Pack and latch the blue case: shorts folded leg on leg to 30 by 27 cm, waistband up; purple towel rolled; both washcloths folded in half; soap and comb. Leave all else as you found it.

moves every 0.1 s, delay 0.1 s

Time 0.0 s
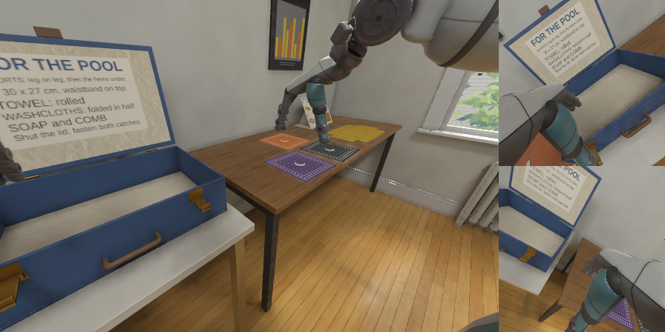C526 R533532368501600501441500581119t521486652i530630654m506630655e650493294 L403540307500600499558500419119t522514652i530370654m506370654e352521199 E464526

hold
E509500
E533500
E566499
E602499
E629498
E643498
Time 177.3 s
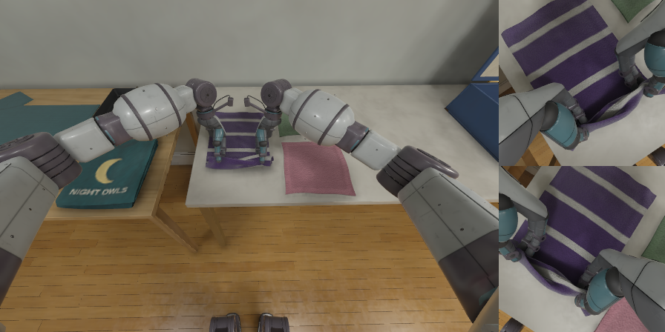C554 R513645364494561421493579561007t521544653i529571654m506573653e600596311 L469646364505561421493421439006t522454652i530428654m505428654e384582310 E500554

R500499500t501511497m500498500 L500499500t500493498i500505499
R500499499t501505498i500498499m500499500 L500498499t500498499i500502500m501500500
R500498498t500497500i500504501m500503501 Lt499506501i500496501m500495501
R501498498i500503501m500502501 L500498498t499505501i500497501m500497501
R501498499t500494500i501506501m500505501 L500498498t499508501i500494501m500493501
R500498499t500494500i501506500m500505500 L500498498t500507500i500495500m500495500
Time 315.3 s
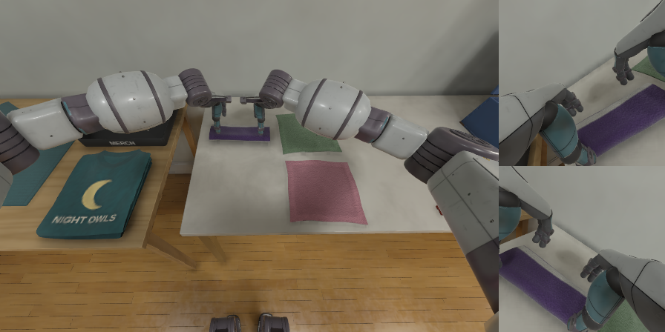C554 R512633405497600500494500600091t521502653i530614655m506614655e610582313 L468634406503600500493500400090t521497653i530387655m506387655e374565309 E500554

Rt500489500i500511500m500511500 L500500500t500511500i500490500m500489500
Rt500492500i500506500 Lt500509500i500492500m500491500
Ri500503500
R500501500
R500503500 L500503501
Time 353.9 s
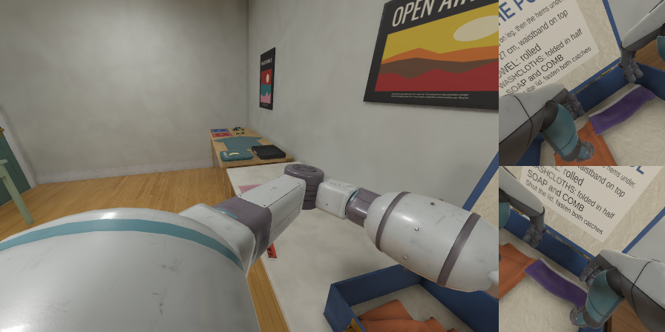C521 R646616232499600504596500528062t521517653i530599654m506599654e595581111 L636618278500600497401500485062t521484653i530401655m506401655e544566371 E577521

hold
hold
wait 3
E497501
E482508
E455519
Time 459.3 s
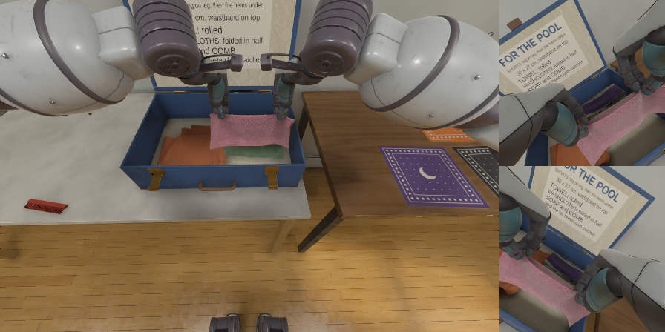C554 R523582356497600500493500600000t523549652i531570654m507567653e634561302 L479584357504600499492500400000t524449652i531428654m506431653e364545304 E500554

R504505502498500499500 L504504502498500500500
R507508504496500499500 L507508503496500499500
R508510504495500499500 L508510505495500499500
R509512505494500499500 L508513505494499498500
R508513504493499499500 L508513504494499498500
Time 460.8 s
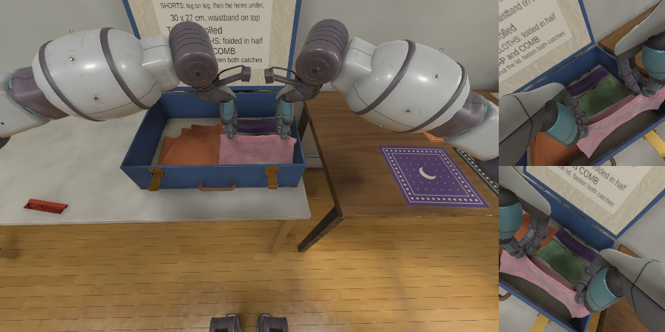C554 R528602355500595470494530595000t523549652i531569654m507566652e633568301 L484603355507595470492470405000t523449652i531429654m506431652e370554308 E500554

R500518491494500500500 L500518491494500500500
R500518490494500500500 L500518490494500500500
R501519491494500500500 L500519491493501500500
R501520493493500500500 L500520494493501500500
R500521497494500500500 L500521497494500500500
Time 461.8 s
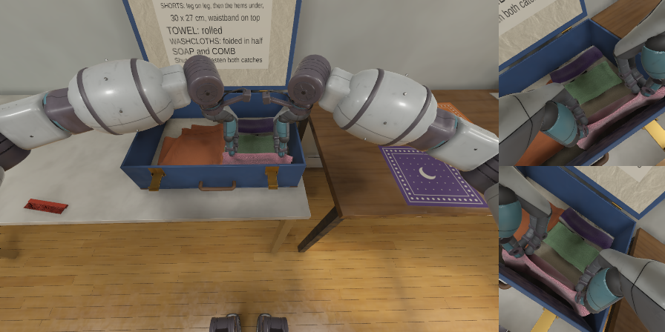C554 R528619353500589455494545589000t523549652i531569654m507566652e631575300 L484621353506589454491455411000t523449652i531429654m506431652e372562309 E500554

R500511518 L499512518
R500512516 L499512517
R500513515 L500512516
R500514515 L500513515
R500514515e495502504 L500514515
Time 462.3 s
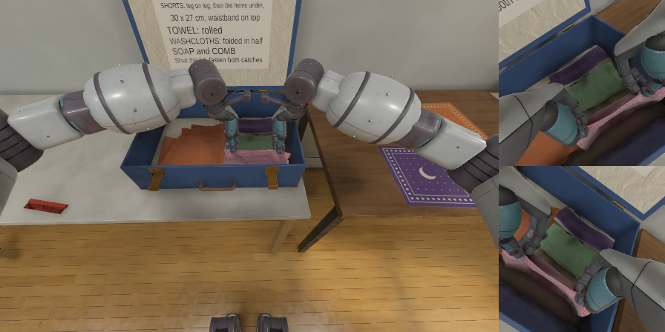C554 R528625362500589454494546589000t523549652i531569654m507566652e627577302 L484627361506589454491455411000t523449652i531429654m506431652e375565310 E500554

R500514515 L500514515e506503504
R500514514 L500515515
R500515514 L500513514
R500515513501500500500 L500515513501500500500
R500515513502500500500 L500514514
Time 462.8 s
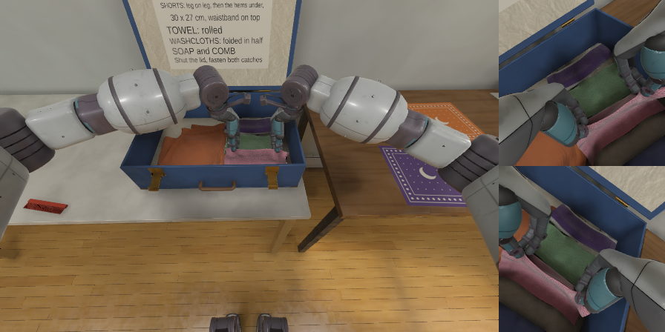C554 R528632369500589454494546589000t523549652i531569654m507566652e624579304 L484634369506589454491455411000t523449652i531429654m506431652e378567312 E500554

R500514514 L500514514502500500500
R500515514502500500500 L499514514
R500513513 L500514512502499500500
R500513511 L500513511
R500509508501500500500 L500510509
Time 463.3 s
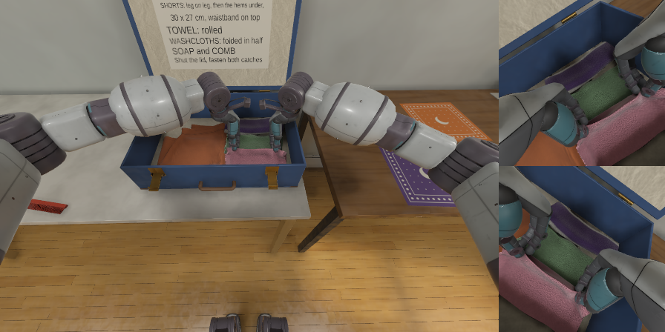C554 R528639376500590456494544590000t523549652i531569654m507566652e621582305 L484641376507590456492457410000t523449652i531429654m506431652e381571313 E500554

R500507506 L499507507501500500500
R500503503
R500502501501500500500 L500501501501500500500
hold
hold
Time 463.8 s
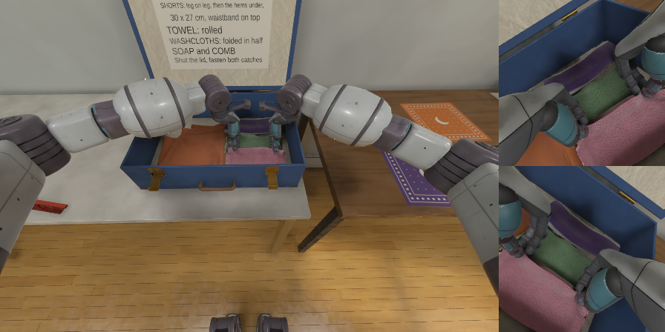C554 R528642378500590457494543590000t523549652i531569654m507566652e620583306 L484644378507590457492458410000t523449652i531429654m506431652e383572313 E500554

hold
R500499501t501518493i499487495m500497499 L500500501t500484493i499514495m500503499
Rt500509497i499493498m499501501 L500499501t499493497i499508497m500500501
R500499501t498497500i499502500m499507502 L500499501t498505501i499499500m499495502
R500499501t498495501m499505502 L500499501t498507502i499498501m499496502
Rt499491500i500506500m500508501 L500499502t498512501i500494500m500493501
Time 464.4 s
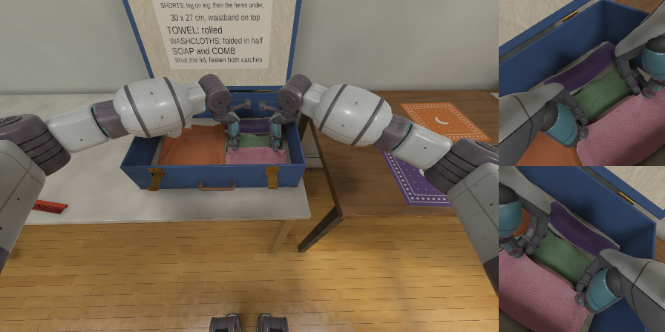C554 R528642378500591458494542590002t522548653i530570654m506570654e620583306 L484643378507590458492458410003t522452652i530429654m506428654e383572313 E500554

R500499501t499495501i500503501m500502501 Lt499506501i500497501m500498501
R500500501t500495500i500505500m500504500 Lt500505500i500496500m500496500
R500499502t500498500i500502500 L500500501t500501500i500499500m500499500
Rt500496500i500505500m500505500 L500499501t500504500i500496500m500496500
Rt500495500i500505500m500505500 L500499501t500504500i500496500m500496500
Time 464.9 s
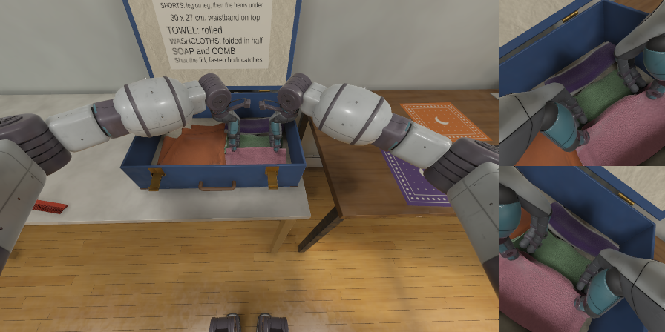C554 R528641379500591457494542590016t521540653i530576654m506576654e620583306 L484643379507590458492458410017t521461653i530424655m506423655e383572314 E500554

R500500501 L500499501i500496500
Le500496501
hold
hold
hold
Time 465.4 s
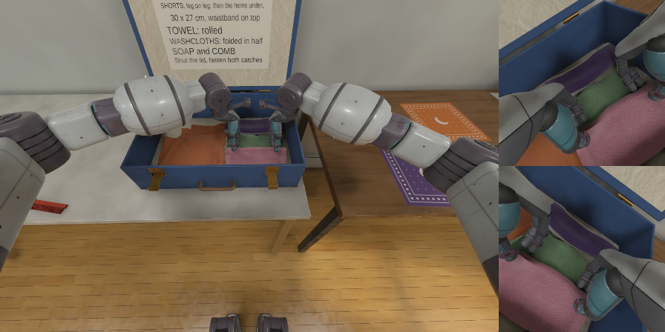C554 R528641380500591458494542590024t521535653i530580654m506580654e619583306 L484643380507590458492458410025t521464653i530419655m506419655e383571314 E500554

hold
R500498501501500500500t500499500i500501500m500501500 L500498501501500500500t501501500i500499500m500499500
R500496503502500500500t500498500i500502500m500502500 L500497503502500500500
R500494504503500500500i500502500m500503500 L500494504503500500500t500503500i500498500m500498500
R500493504503500500500m500502500 L500493505503500500500t500501500i500499500m500499500
R500492503504500500500t501498500i500502500m500502500 L500492503504500500500t500503500i500497500m500497500
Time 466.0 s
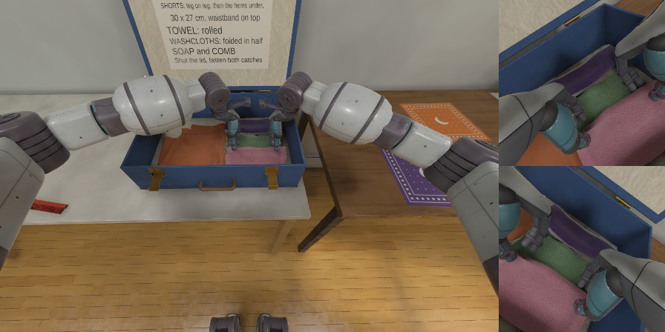C554 R528640381500591460494540591028t521534653i530582654m506582654e620582306 L484642380507591460492460409027t522465653i530418655m506418655e383571314 E500554

R500491502505500500500 L500492501504500500500t500501500i500499500m500499500
R500492500505500500500t500497500i500502500m500502500 L500492499505500500500t500503500i500498500m500498500
R500492499504500500500e507494498 L500491499505500500500t500501500
R500492498504500500500t500498500i500502500m500502500 L499492499505500500500t500502500i500498500m500498500
R500492499505500500500t500498500 L500492498504500500500i500499500m500499500
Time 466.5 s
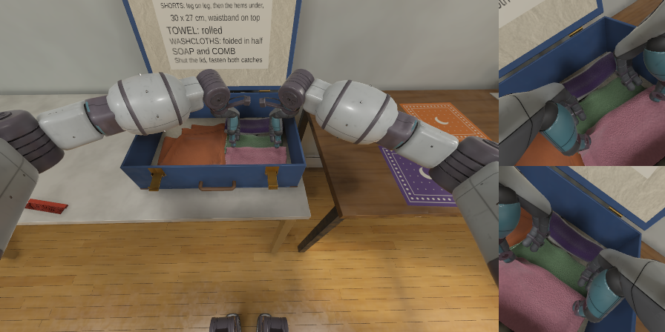C554 R528636381500594467494533594033t521531653i530584654m505585655e622581305 L484638381507594467492467406032t521468653i530416655m506416655e381569313 E500554

R500492498505500500500i500502500m500502500 L500492498504500500500t500502500i500498500m500498500
R500492498505500500500t500498500i500502500 L501492498505500500500i500499500m500499500
R500491497504500500500t500498500i500502500m500502500 L500492498505500500500t500503500i500498500m500497500
R500491496504500500500 L500492496504499500500t500501500i500499500m500499500
R500491495504499500500t500498500i500502500m500502500 L499491494504499500500t500503500i500497500m500497500
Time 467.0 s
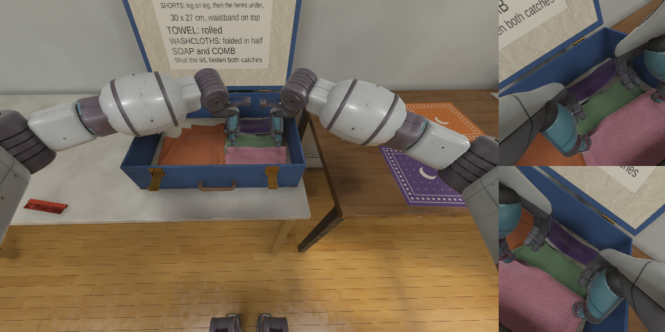C554 R528632381500597475494525597038t521529653i530587654m505587655e625579304 L484634381507597475492475403037t521470653i530414655m506413655e378568311 E500554

R500491493504499500500 L500491492504500500500t500501500i500499500m500499500e493494497
R500491491504500500500t500497500i500502500m500502500 L500491491504500500500t500503500i500497500m500497500
R500491489504500500500 L500490489504500500500t500501500i500499500m500499500
R500491488504500500500t500497500i500502500m500502500 L499490488504500500500t500503500i500497500m500497500
R499490487504500500500 L499491487504500500500t501501500i500499500m500499500
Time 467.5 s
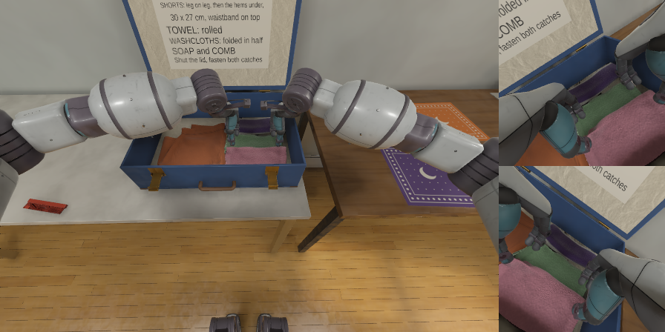C554 R528627377500598482494518598043t521526653i530590654m505590655e628578301 L484629377507598482493482402043t521473653i530410655m505410655e374566309 E500554

R499491487504500500500i500502500m500502500 L499492487504500500500t501503500i500498500m500498500
R499492488503500500500t501499500 L499493487503500500500t500501500
R500494490502500500500t501498500i500502500m500502500 L500494490503500500500t500503500i500498500m500498500
R499495493502500500500 L500495493t500502500
R500498496t500499500
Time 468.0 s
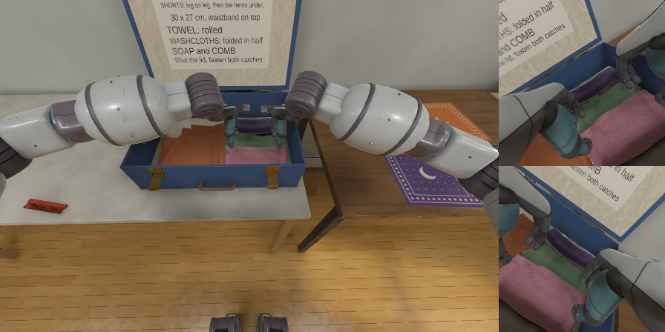C554 R527623371500599488494512599048t521524653i530592654m505592655e632578298 L484625371507599489493489401047t521476653i530408655m505408655e371566307 E500554

L500499499
hold
hold
hold
R500494498501500501500t500497500i500502500m501503500e503495499 L498494498502500501500t500503500i500497500m500497500
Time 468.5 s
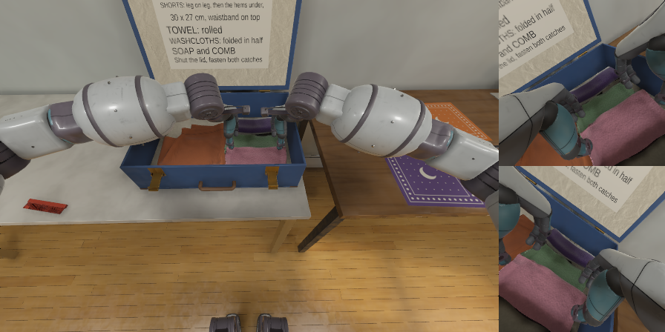C554 R527622370500599489493511599050t522523653i530593654m505593655e632578298 L484624370507599489493490401050t521477653i530407655m505407655e370566306 E500554

R501488496503500501500t500498500m501502500 L496488496503500501500t500501500i500499500m500499500
R502480493505500501500t500495500i500505500m500505500 L493480492505500502500t500504500i500496500m500496500
R502477489505500502500t500499500i500501500m500501500 L490477489505500502500t500501500i500499500m500499500e489488493
R503475486506500502500t500496500i500504500m500504500 L487475486506500502500t500504500i500496500m500496500e485486490
R504476483505499502500t500499500i500501500m500501500 L483477483505500502500t500501500i500499500m500500499e483486487
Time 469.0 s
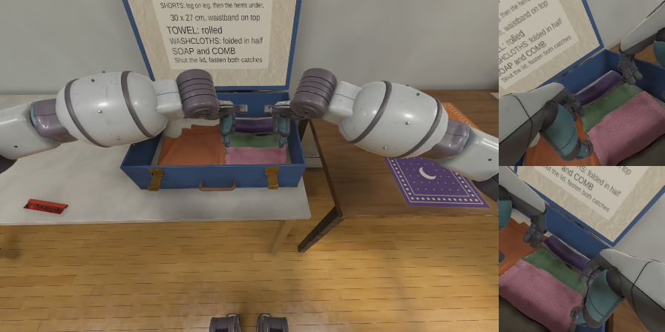C554 R528613367497600497493503600058t521519653i530597654m506598655e636575295 L480615367504600497493498400056t521480653i530404655m505403655e366561303 E500554

R505480481t500495500i500505500m500504500 L481481480t500504500i500496500m500497500
R505481480501500500500t500499500i500501500m500501500 L480482479t500501500i500499500m500499500
R505486479t500496500i500504500m500504500 L479486479t500504500i500496500m500496500
R504490479t500499500i500501500m500501500 L480489480t500501500i500499500m501499500
R504493483t500496500i500504500m500504500 L483493483t500504500i500496500m501496500
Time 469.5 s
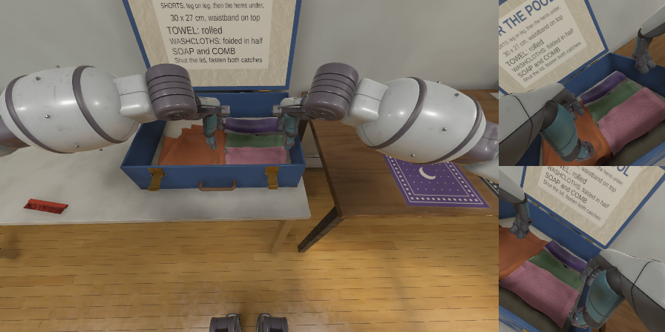C554 R530606357497600500493499600065t521515653i530601655m506601655e641572291 L470607357503600500493500400063t521483653i530400655m505400655e358557296 E500554

R504496487t500493500i500506500m500506500 L488496487t501507500i500494500m500494500
R502498493t500490500i500509500m500509500 L494498493t501510500i500491500m500490500
Rt500489500i500511500m500511500 Lt500511500i500489500m500489500
Lt500509500m500491500
Li499495500
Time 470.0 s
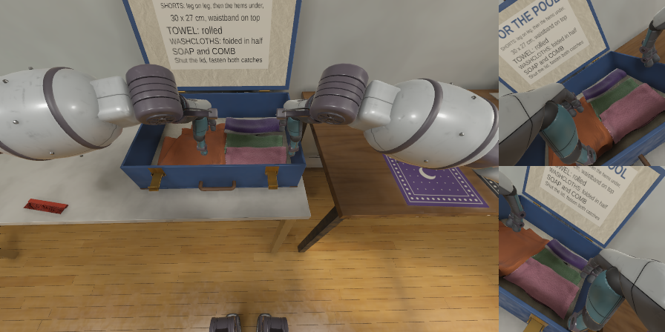C554 R531604353497600500493500600088t521504653i530613655m506613655e643571289 L466606353503600500493500400086t521495653i530389655m506388655e352556290 E500554

L500500500
Li500499500 E500492
E500468
E500435
E500408
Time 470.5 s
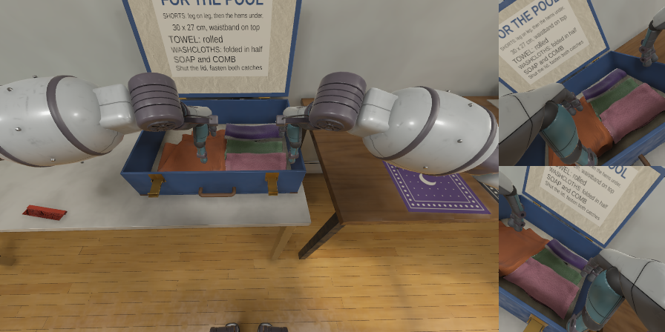C551 R531605352497600500493500600093t521502653i530615655m506615655e643572288 L466607352503600499493500400093t521499653i530385655m506385655e353557289 E500551

E500399
E500414
E500445
hold
hold
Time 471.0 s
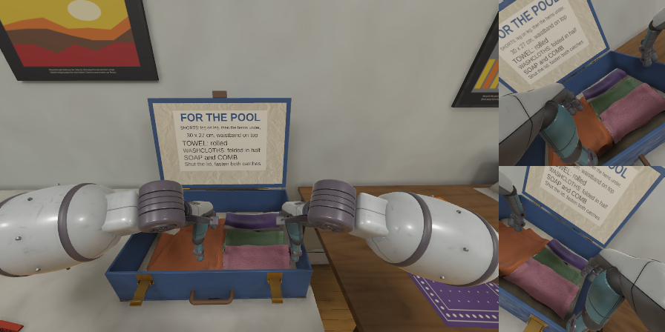C527 R531614348497600500493500600093t521502653i530615655m506615655e643581284 L466615348503600499493500400093t521499653i530385655m506385655e353565286 E500527

hold
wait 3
B499500500
B494500500
B486500500
B475500500
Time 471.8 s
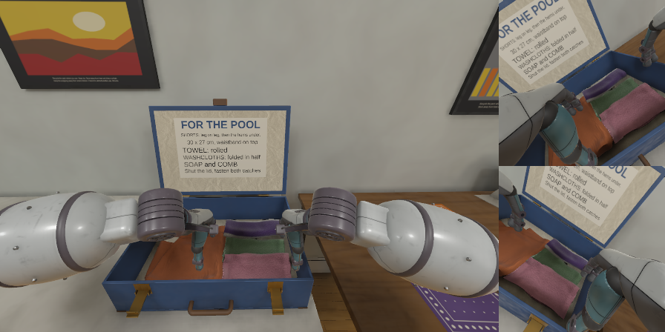C526 R531614348497600500493500600093t521502653i530615655m506615655e643581284 L466616348503600499493499400093t521499653i530385655m506385655e353566285 E500526

B465500500
B456500500
B449500500
B442500500
B436500500
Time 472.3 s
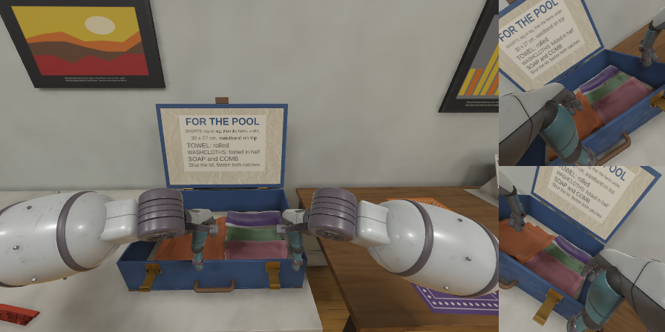C526 R531614348497600500493500600093t521502653i530615655m506615655e643581284 L466616348503600499493500400093t521499653i530385655m506385655e353566285 E500526

B432500499
B428500499
B426500500
B425500500
B426500500
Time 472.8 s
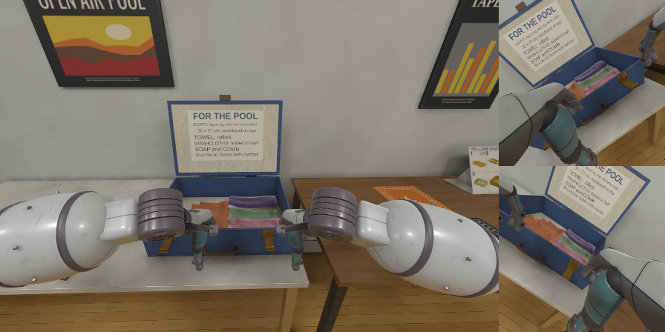C526 R531614348497600500493500600093t521502653i530615655m506615655e643581284 L466616348503600499493500400093t521499653i530385655m506385655e353566286 E500526

B428500500
B431500500
B435500500
B440500499
B447500500
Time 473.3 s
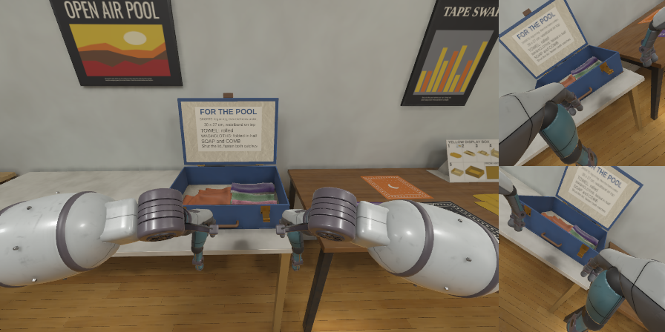C526 R531614348497600500493500600093t521502653i530615655m506615655e643581285 L466616348503600500493500400093t521499653i530385655m506385655e353566286 E500526

B455500500
B464500500
B473500500
B483500500
B492500500
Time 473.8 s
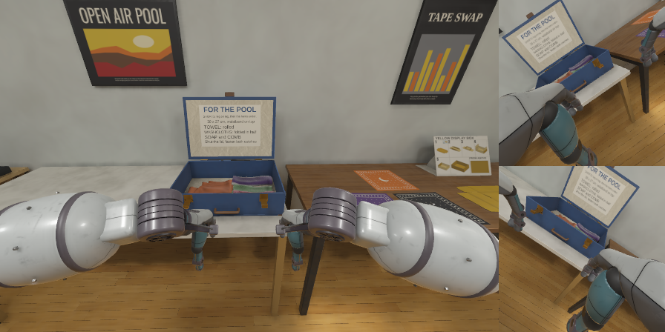C526 R531614348497600500493499600093t521502653i530615655m506615655e643581285 L466616348503600500493500400093t521499653i530385655m506385655e353566287 E500526

B498502503
B500505510
B500508519
B500512528
R498499498500500500500 B499516536
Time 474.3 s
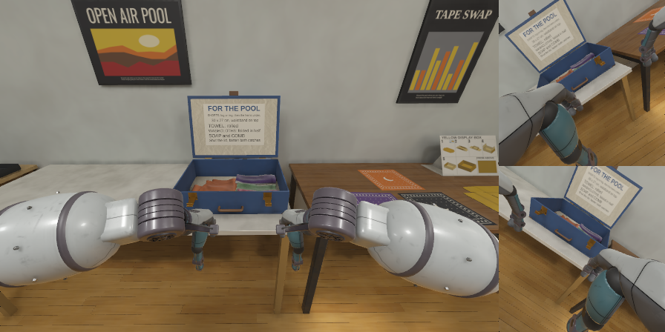C526 R531614348497600500493500600093t521502653i530615655m506615655e642581284 L466616348503600499493500400093t521499653i530385655m506385655e352566285 E500526

B499520544
B498523551
B499526558
B498529564
B498531570
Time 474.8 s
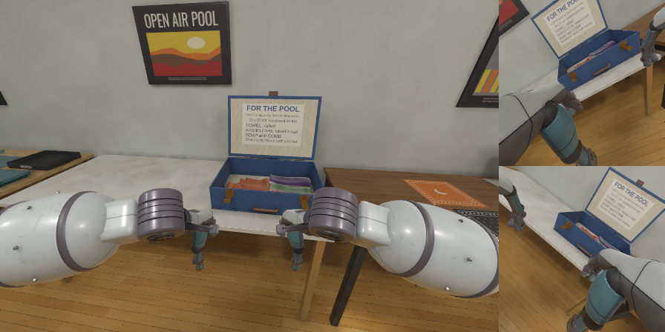C526 R531614348496600500493500600093t521502653i530615655m506615655e643581284 L466616348503600499493500400093t521499653i530385655m506385655e352566286 E500526

B497534575
B498535580
B497537583
B497538586
B497540588
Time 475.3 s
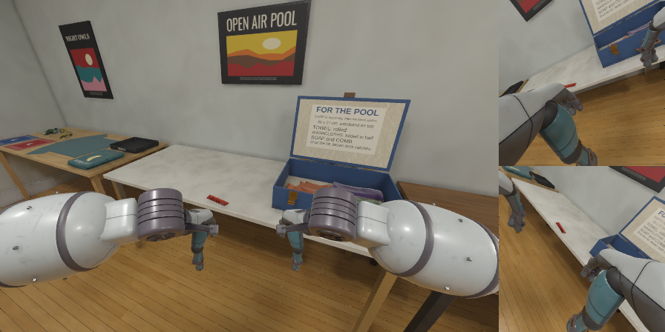C526 R531614348496600500493500600093t521502653i530615655m506615655e643581284 L466616348503600499493500400093t521499653i530385655m506385655e352566285 E500526

B497540590
B497540590
B496539589
B497539587
B497538585
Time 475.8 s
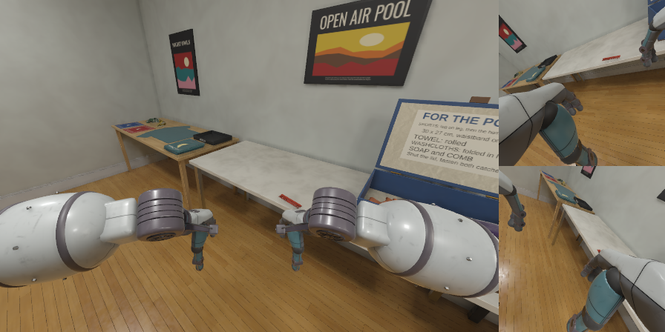C526 R531614348497600499493500600093t521502653i530615655m506615655e643581284 L466616348503600499493500400093t521499653i530385655m506385655e353566285 E500526

B497537582
B497535579
B498533574
B498530569
B498528563
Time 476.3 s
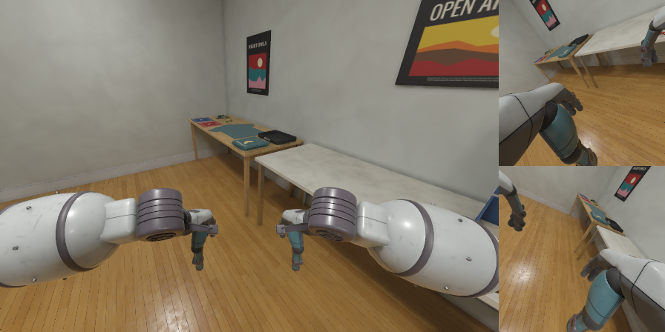C526 R532614348497600499493500600093t521502653i530615655m506615655e643581284 L466616348504600499493500400093t521499653i530385655m506385655e353566285 E500526

B499525557
B499522550
B499519542
B499515534
B500511525
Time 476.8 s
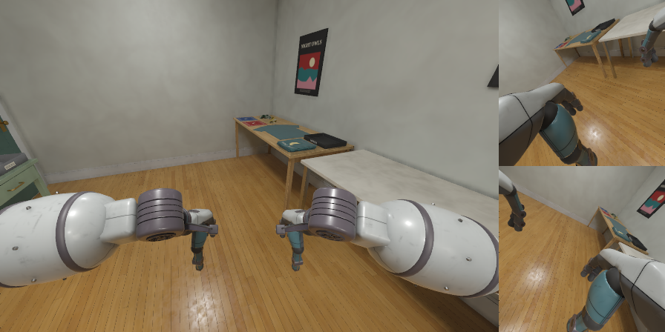C526 R532614348497600500493500600093t521502653i530615655m506615655e643581284 L467616348504600499493500400093t521499653i530385655m506385655e353566285 E500526

B500508517
B500504509
B501501505
B504500508
L501500500 B508500516
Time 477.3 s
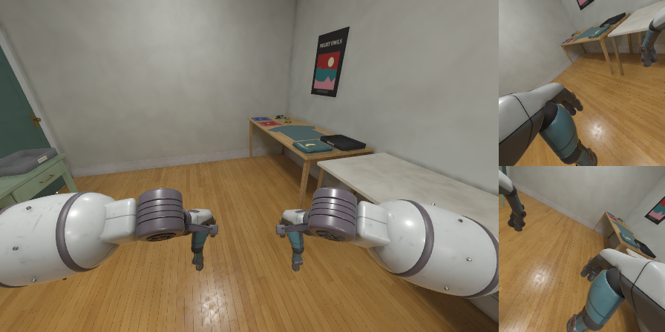C526 R532614348497600500493500600093t521502653i530615655m506615655e643581284 L467616348504600499493500400093t521499653i530385655m506385655e353566286 E500526

B512500525
B515500534
B519501541
B522501549
B525502555
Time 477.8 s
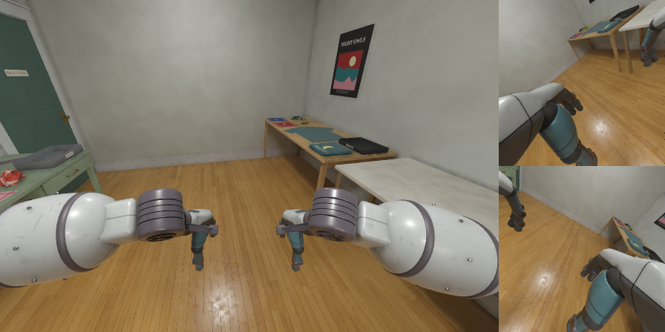C526 R531614348496600500493500600093t521502653i530615655m506615655e641581288 L466616348503600500493500400093t521499653i530385655m506385655e351566284 E500526

B527502562
R499500501 B530502567
B533502573
B535502577
B536503581
